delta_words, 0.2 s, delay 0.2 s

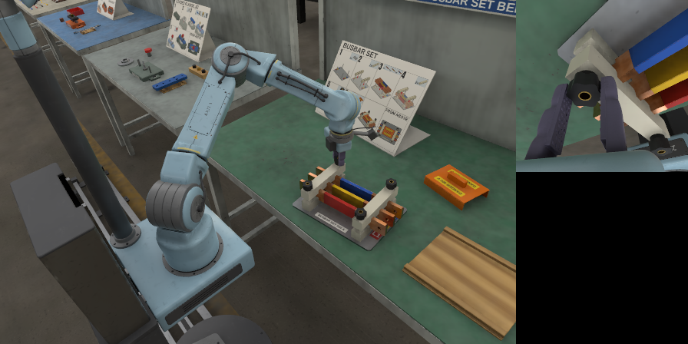R 167 720 894, 0 100 1, 28 1 -96, 28. Camera 824, -8 63 77, 99 12 0

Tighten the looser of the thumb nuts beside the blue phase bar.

R right 0 cw 2 open 14
